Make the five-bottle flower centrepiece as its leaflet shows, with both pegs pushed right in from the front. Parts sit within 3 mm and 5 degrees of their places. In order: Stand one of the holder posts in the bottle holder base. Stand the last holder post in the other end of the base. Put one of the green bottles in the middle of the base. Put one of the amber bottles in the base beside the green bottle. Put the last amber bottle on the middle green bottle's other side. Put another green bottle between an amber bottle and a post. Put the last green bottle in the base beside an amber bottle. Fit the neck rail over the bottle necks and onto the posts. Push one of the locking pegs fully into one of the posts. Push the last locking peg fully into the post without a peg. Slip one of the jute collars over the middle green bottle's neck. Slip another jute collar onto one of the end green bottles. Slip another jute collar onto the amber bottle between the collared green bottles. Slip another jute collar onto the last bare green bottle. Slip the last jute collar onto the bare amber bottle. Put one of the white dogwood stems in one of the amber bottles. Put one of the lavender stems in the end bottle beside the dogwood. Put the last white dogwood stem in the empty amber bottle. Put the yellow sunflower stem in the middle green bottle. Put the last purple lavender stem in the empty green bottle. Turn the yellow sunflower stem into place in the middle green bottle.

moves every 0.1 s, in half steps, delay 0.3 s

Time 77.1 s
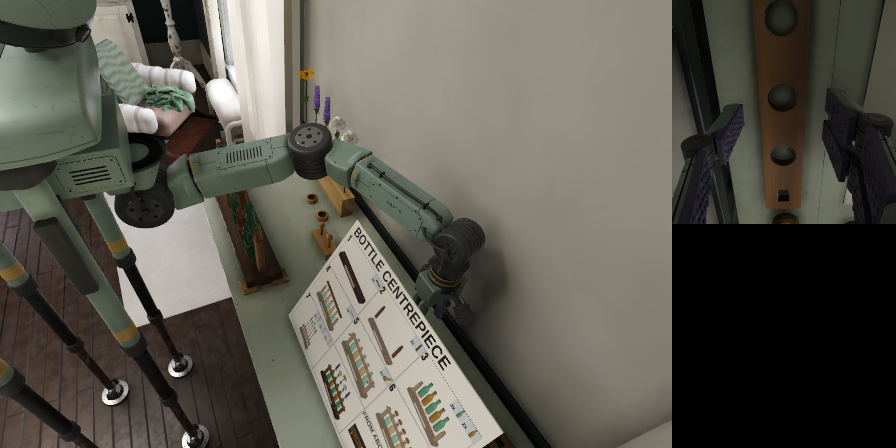C544 R560681367499600500409499458062e493616427

hold
R500514502
R498526502
R498530500
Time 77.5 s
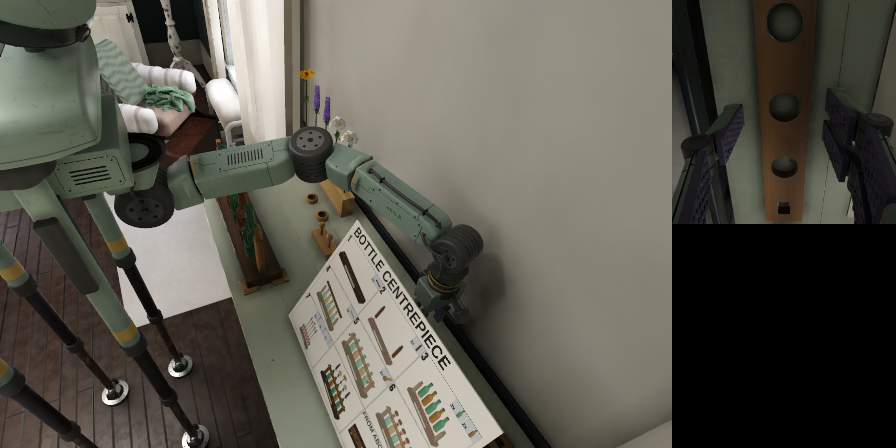C544 R561683367500600500409500458062e493617427

R500522500500500500474
R500514500
hold
R500502500
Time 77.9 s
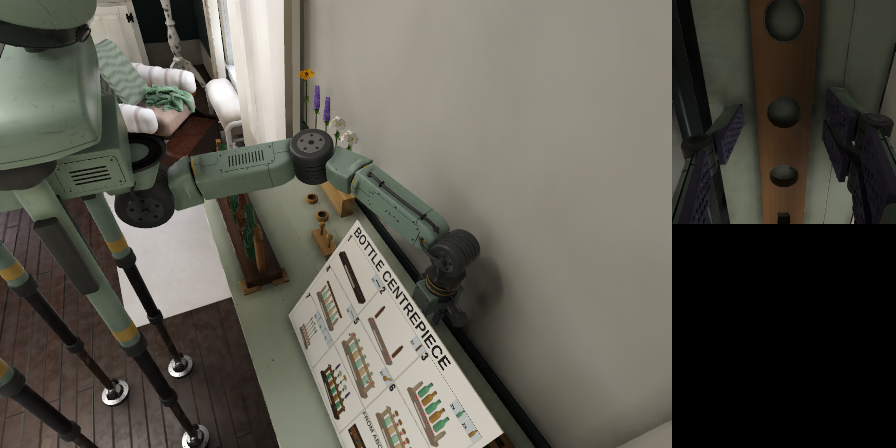C544 R561687367500600500409500458062e493620428

hold
hold
hold
hold
